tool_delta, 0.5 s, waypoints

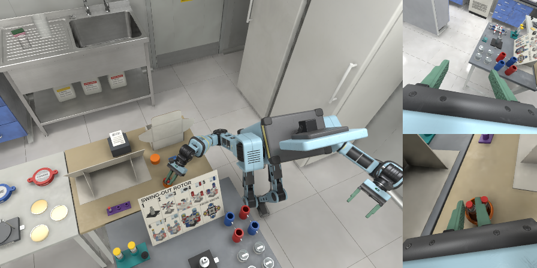R -126 1435 785, -50 64 -59, -77 0 64, 22. L 742 1109 498, -68 49 -55, -63 0 78, 81. Base. Camera 1483, 4 78 62, 100 -5 0

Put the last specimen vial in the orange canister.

R508501488500500500495 L500500500 B500500500
